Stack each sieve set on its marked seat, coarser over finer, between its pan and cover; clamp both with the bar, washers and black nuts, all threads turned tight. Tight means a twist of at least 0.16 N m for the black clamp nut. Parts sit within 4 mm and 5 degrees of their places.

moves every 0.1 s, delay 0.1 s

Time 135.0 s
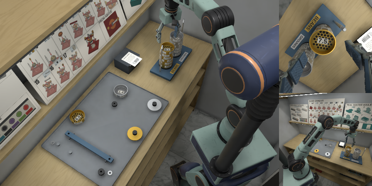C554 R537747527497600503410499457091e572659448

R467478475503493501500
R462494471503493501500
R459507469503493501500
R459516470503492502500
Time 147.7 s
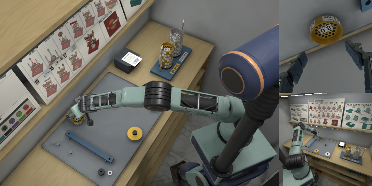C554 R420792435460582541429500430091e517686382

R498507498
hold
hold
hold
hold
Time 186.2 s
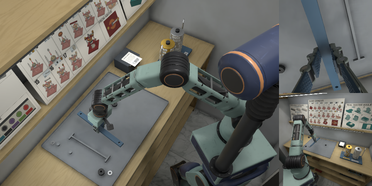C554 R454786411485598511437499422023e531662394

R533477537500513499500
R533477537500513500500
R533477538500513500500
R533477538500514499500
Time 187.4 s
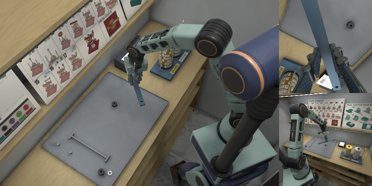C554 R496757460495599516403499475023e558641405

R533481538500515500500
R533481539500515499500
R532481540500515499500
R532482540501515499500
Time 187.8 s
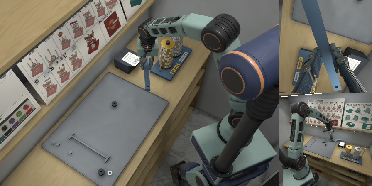C554 R511749477499599516400499499023e564639409

R532484540501514500500
R532485540501514500500
R533486541500514500500
R532488542500513499500
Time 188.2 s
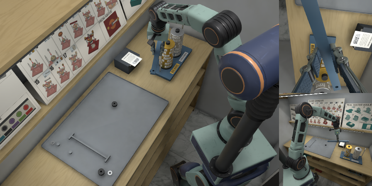C554 R524742495502599516402499521023e566640415

R532491544501512499500
R530494544501511500500
R529498543501511500500
R528501542501510500500
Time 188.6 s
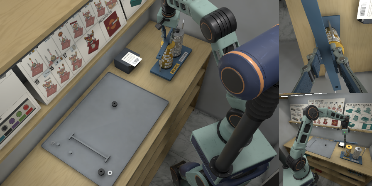C554 R538738514506599515408500539023e565645426

R525505539501508500500
R521507534501507500500
R517510526501505500500
R512512519
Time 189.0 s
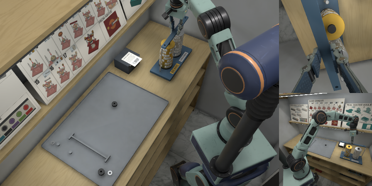C554 R549740532508599514414500551023e566654439

R507512511501501500500
R503510505
R501505501
hold
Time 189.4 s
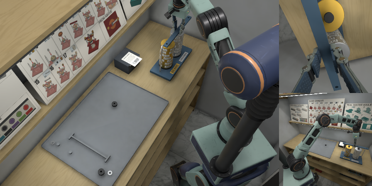C554 R553745537508599514415499553023e566658444

hold
hold
R493501504
R487502508
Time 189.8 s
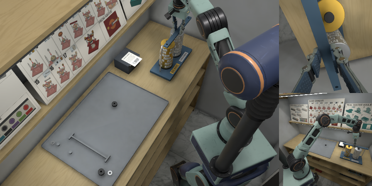C554 R553745538508599515415499553023e566658444

R486502509
R489501507501500500500
R494501503
R498503501
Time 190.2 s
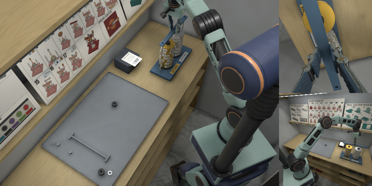C554 R547746541508599515415499553023e564663447

R500503500
R500503500
R500503500
R500504500
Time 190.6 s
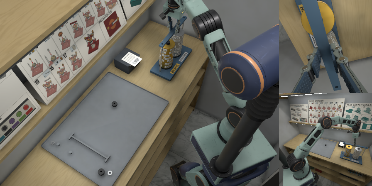C554 R547748541508599515415499553023e564664447

R500505500
R500505500
R501504500
R503503500
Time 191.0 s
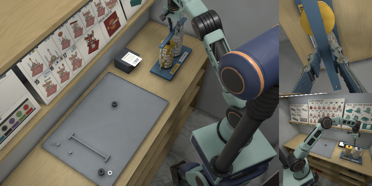C554 R547750541508598515415499553023e563664447

R503501500
hold
R502499501
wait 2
R501502500
R499505500
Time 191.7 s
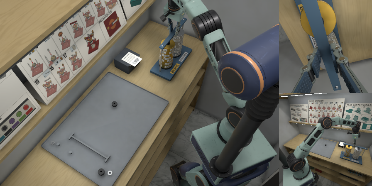C554 R547751541508599515415499553023e564664448

R499506500
R499505500
R499503500
R499502499
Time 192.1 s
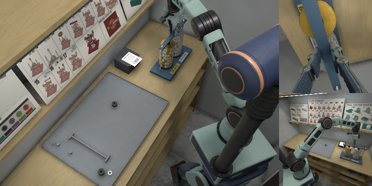C554 R547753541508598515415499553023e563665448

R498501499
hold
R499502500
R500502500
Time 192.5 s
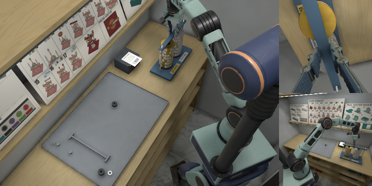C554 R547754541508598515415499553023e563665448

R500502500
R500501500
hold
hold
R500501500500500500517
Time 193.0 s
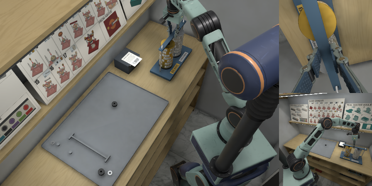C554 R547755541508598515415499553023e563665448

hold
hold
hold
hold
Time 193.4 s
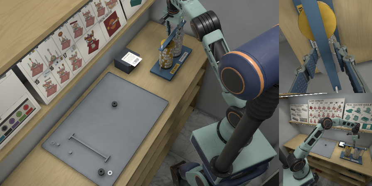C554 R547755541508598515415499553040e563665448

hold
R500496500
R500489500
R499480498
R497472495
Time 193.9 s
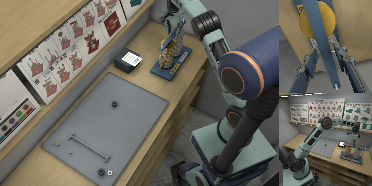C554 R547752541508598515415499553040e563665448

R491469486500498500500e497484483
R484472473501495499500
R476479462502492499500
R472487457502490498500
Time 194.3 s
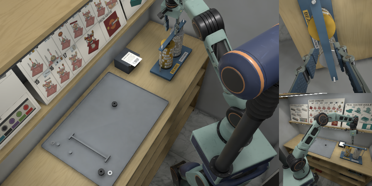C554 R542740532508598517412498548040e562657440

R470495455502490498496
R468501456503489499500
R466505457503488499500
R465508459502488499500
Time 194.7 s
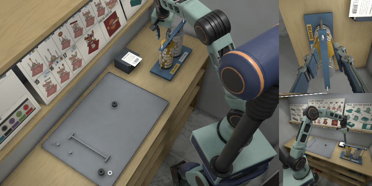C554 R529738513506597523406498533036e561646423

R463511462502487499500
R462512463503487499500
R461513464504486499500
R460514465504486499500
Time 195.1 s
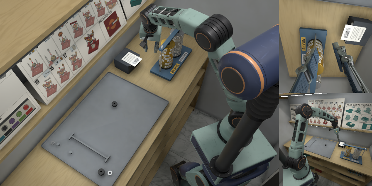C554 R512743496503596529401499514036e559642412

R460514466504486500500
R460515466503485500500
R460516466503485500500
R459517468504485501500
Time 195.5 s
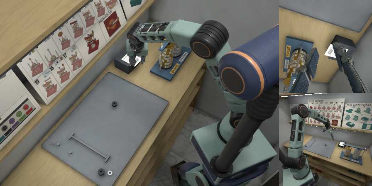C554 R495749480497594534400500492036e555643405

R458517467504484501500
R459516467504484501500
R459517468504484502500
R459518468504484502500
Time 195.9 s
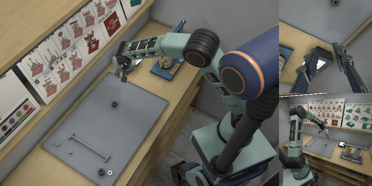C554 R477757466487591538405500469036e549646399

R459518469504484502500
R458517469504484503500
R458518469503485503500
R459518469503485502500
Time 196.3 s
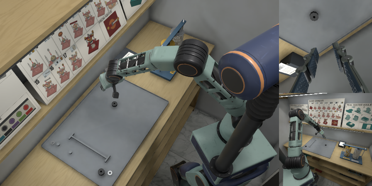C554 R459765452475588539415500447036e541651394

R458519469503485503500
R458518469503485503500
R458518469503485503500
R459519468503485503500
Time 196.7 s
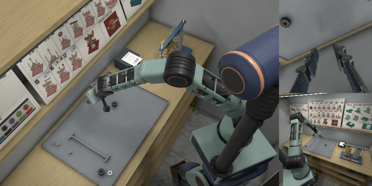C554 R441773438464586537429500430036e533659389

R459519468502486504500
R458519469502487504500
R459519469502487503500
R459520469502487503500
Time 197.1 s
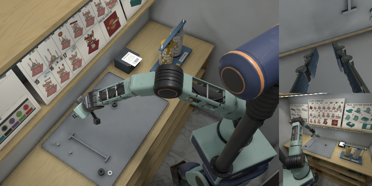C554 R423781424453583531445500417036e525670386

R459519470501488504500
R460520470501489504500
R463519472501491503500
R467518475501492502500
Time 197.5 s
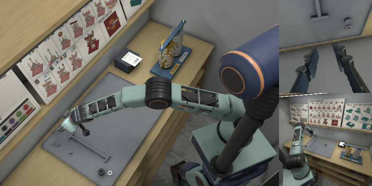C554 R405790410445580524460500409036e518684385

R471515479501494502500
R476514483500496502500
R482512487500497502500
R488510492
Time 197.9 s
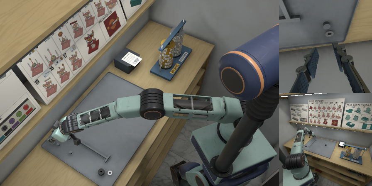C554 R394796401442579521467500406036e513700384

R493506495
R497503498
hold
hold
